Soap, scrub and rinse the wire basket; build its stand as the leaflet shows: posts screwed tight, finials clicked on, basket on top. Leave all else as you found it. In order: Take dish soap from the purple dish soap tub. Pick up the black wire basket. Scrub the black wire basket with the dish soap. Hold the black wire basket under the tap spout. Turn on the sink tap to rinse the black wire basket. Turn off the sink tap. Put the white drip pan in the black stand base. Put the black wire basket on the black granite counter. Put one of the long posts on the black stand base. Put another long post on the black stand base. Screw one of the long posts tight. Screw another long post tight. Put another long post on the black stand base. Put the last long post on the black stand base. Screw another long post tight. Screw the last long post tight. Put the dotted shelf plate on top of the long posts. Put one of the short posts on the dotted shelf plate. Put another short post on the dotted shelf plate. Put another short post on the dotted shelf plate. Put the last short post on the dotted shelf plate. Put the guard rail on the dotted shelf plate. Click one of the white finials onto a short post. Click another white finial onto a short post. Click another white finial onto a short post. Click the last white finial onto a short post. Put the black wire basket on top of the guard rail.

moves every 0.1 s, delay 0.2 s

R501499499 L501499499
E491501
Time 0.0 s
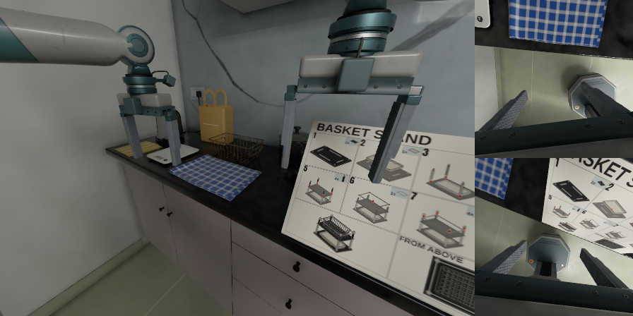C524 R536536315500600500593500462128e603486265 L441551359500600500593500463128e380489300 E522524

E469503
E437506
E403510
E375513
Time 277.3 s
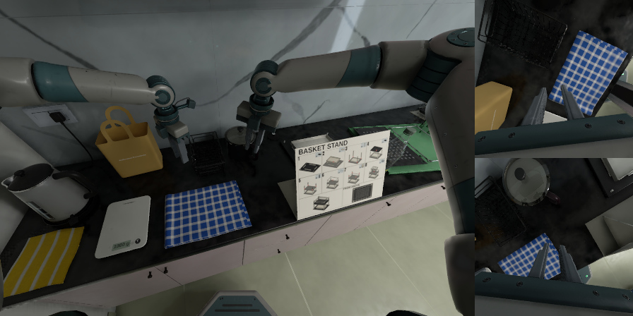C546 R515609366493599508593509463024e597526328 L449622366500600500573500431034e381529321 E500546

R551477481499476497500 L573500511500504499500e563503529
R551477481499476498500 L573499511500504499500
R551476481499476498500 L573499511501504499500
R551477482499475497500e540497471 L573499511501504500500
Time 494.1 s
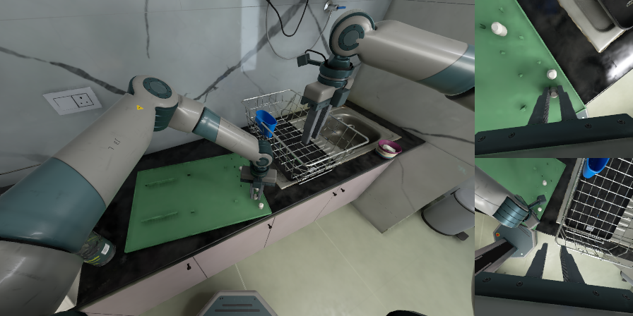C546 R552587352500600500582500557030e625538313 L516665348500600500598500482020e447549339 E500546

R462542524500508500500 L451464510e451469498
R458546527501509500500 L438466513e442472496
R457548527501509500500 L433467514e438475493
R458547527501509500500 L433467514e437475489
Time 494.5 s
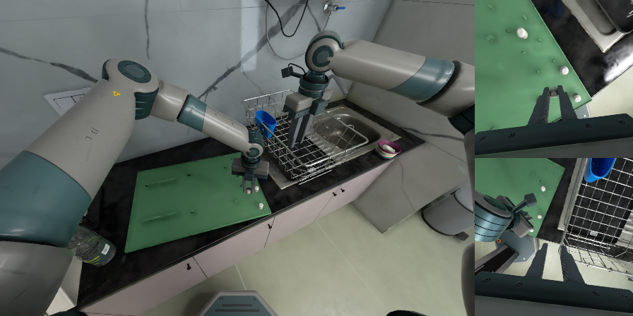C546 R541599359500600499587501550030e616543321 L503654352500600501598500482020e433538339 E500546

R459548527501509500500 L434467514e438477486
R459548527501509500500 L434467514e439480483
R458548528501510500500 L433467514e439482480
R458548528501510500500 L433468514e442484478
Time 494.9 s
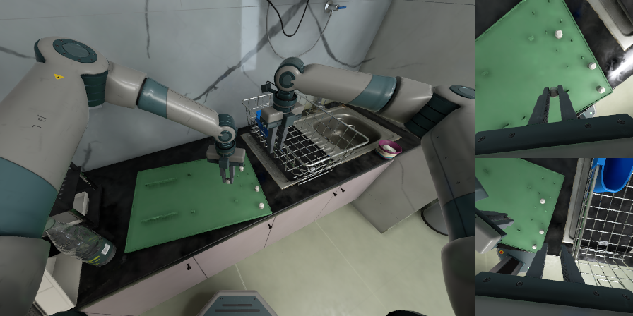C546 R528615369500600499591500541030e603551329 L482643357500600500598500482020e413530334 E500546

R457548528501509500500 L433468514e446485476
R458549528502509500500 L434468514e444494474
R459548528502509500500 L434467514e443502472
R461550526502509500500 L434467515e446503471
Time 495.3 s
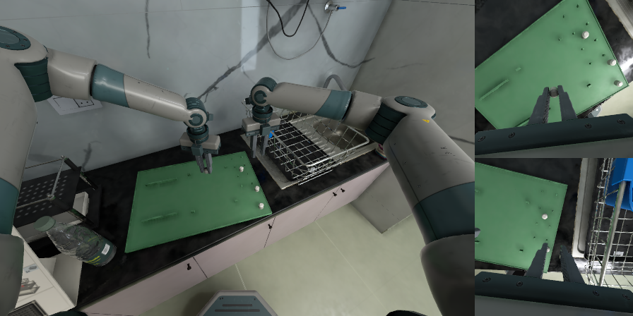C546 R515631378501600499595500531030e587560335 L460633362500600500598500482020e394524326 E500546

R465550524501509501500 L434467514e453500471
R475546517501508501500 L434468514e460495471
R488539509502507501500 L434467514e465495472
R496525503 L435467514e469496473
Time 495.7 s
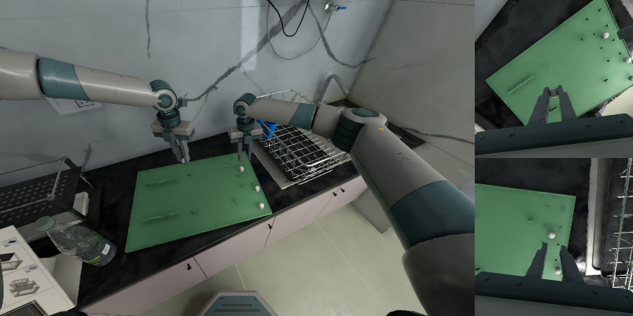C546 R503648386501600499598500521030e572570337 L439623367501600500598499482020e377524316 E500546

R501512500 L436467514e473496475
L436467514
R501500499500500500500 L437468514
L445472512
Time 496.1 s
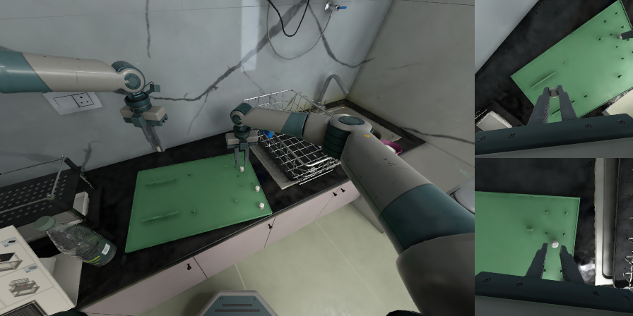C546 R502654387500600500599500517030e570573337 L414611373501600500598499482020e366523307 E500546

L456478509
L473486506
hold
L498496500
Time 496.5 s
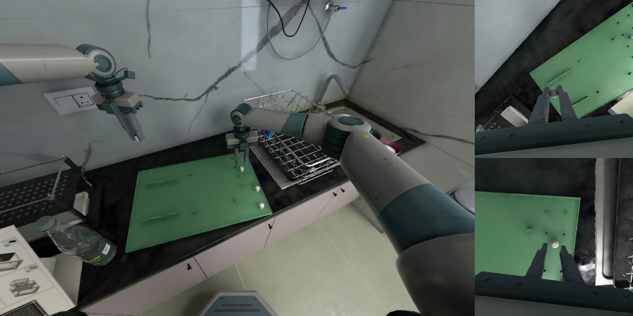C546 R502655388500600500599500517030e570573337 L401604376501600500598499482020e361523301 E500546

hold
hold
hold
hold
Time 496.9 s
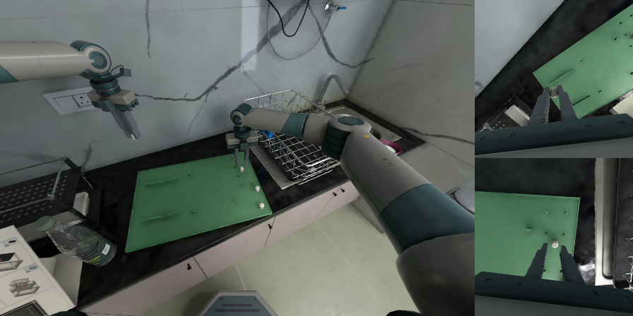C546 R502655388500600500599500517030e570573337 L400604376500600500598500482020e361523301 E500546

hold
R502499499 L502499499
hold
hold
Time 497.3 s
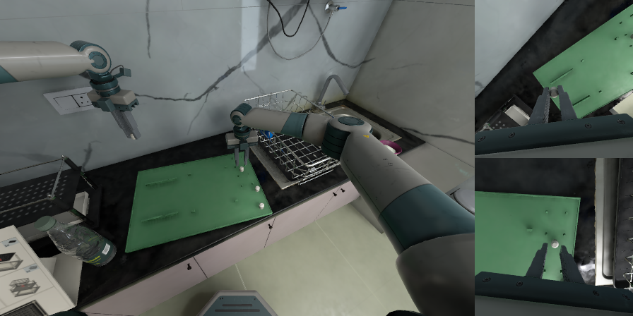C546 R502655388500600500599500517030e570573337 L400604376500600500598500482020e361523301 E500546

L502498499
hold
hold
R502512500
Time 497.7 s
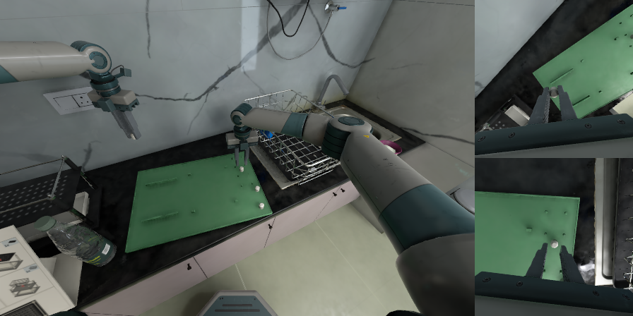C546 R502655388500600500599500517030e570573337 L400604376500600500598500482020e361523301 E500546

R502524501
R502533500
R501531500
R501521499
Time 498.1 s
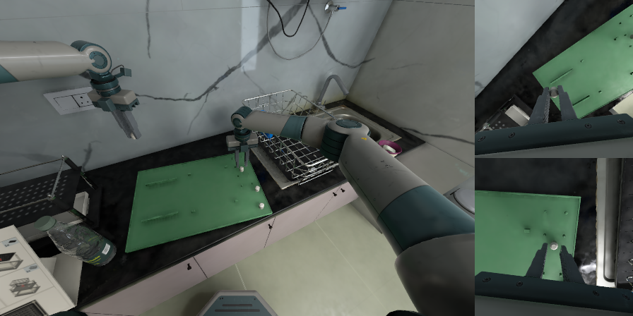C546 R503661388500600500599500517030e569577336 L400604376500600500598500482020e361523301 E500546

hold
hold
hold
hold
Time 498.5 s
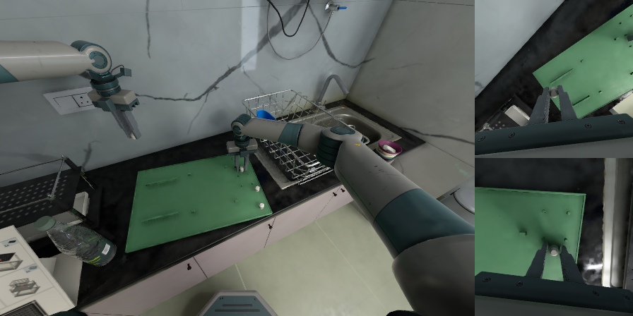C546 R503666388500600500599500517030e568580335 L400604376500600500598500482020e361523301 E500546

R501499499500500500470
hold
hold
R501499499
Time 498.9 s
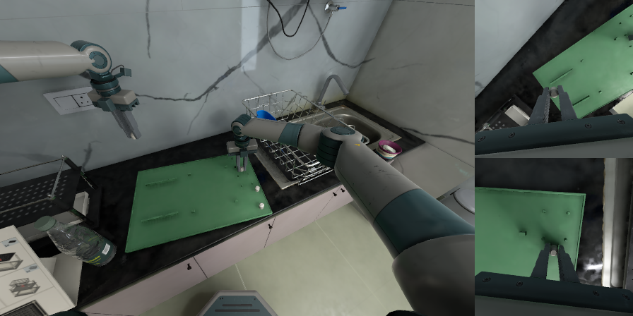C546 R503666388500600500599500517019e567580335 L400604376500600500598500482020e361523301 E500546

hold
hold
R500491498
R498476497
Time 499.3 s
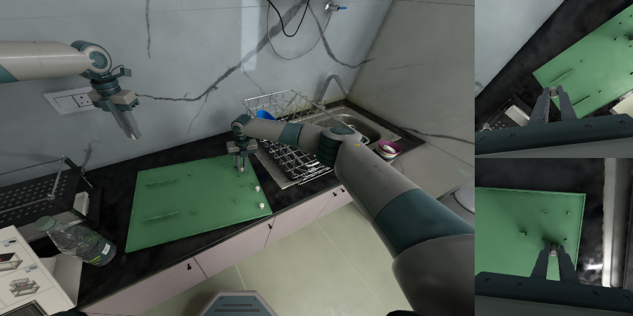C546 R503666388500600500599500517019e567580335 L400604376500600500598500482020e361523301 E500546

R491460493e499479505
R482448488e494471507
R474442482
R469439480
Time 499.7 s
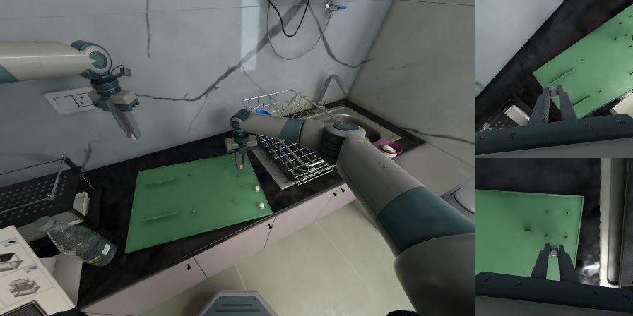C546 R500656387500600500599500517019e568575336 L400604376500600500598500482020e361523301 E500546

R468439478
R468439479
R468439478e478466504
R469439479 Le503498502
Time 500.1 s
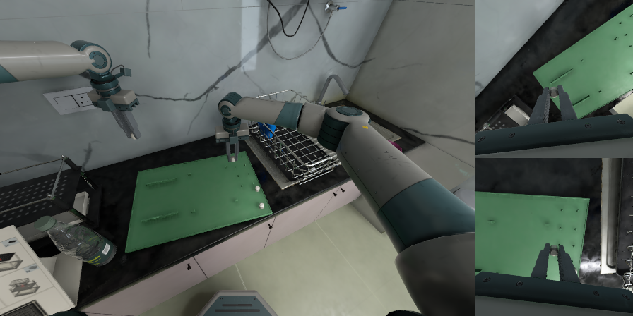C546 R489637380500600500599500517019e564564338 L400604376500600500598500482020e361523301 E500546

R468438478
R468439479
R471444480 L501499498
R476453484
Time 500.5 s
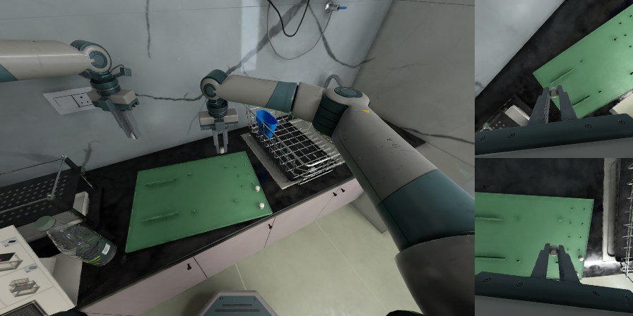C546 R479617374500600500599500517019e557552339 L400604376500600500598500482020e361522301 E500546

R483467488
hold
R497492496
hold
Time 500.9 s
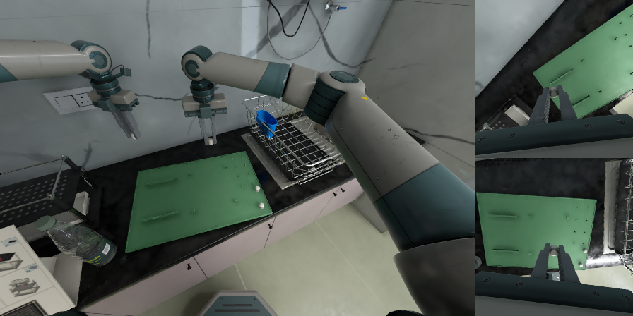C546 R472604370501600500599500517019e551546339 L400604376500600500598500482020e361522301 E500546

hold
hold
B500501501
B499506510
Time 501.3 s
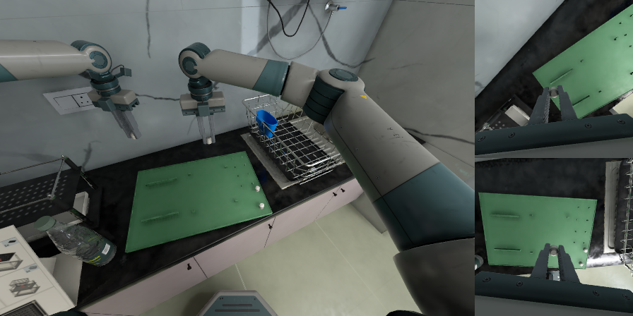C546 R471604370500600500599500517019e550545339 L400604376500600500598500482020e361522301 E500546

B496516527
B493526545
B490534557
B489537562
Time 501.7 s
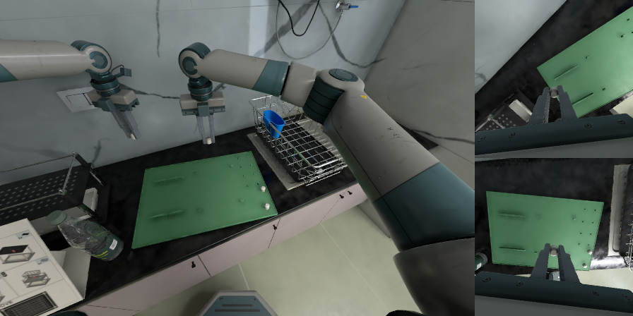C546 R470604369499600500599501517019e548545338 L399603376499600500598501482020e358522300 E500546

L498499497501500499500 B490536560
B492530550
R508499500 L508497500 B495520535
B498509517
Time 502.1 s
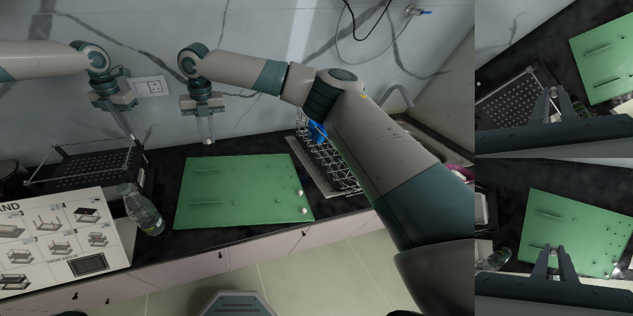C546 R472604369502600500598499517019e553545339 L401604376501600501598499482020e363522301 E500546

B500507514
B500516526
B500527544
B500536557
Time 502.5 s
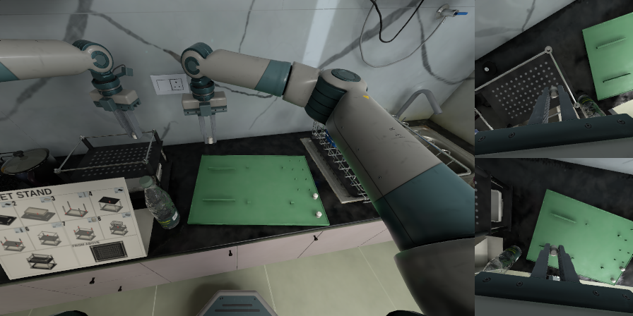C546 R471604370499600500599501517019e548545339 L400603376499600500598501482020e358521301 E500546

R488498496501500498500 B500540563
B499539560
B499531549
B500520532
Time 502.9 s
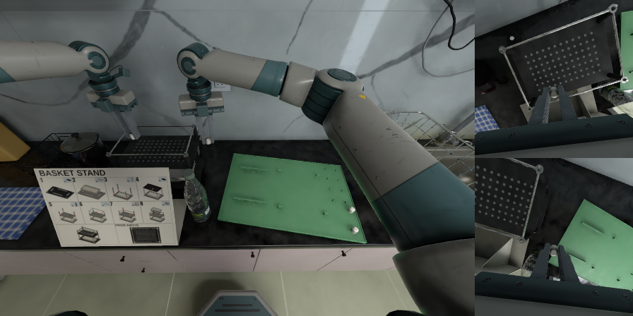C546 R472604369501600500599499517019e553545338 L401605376501600500598499482020e363522300 E500546

R511498499 B500507514
hold
hold
hold
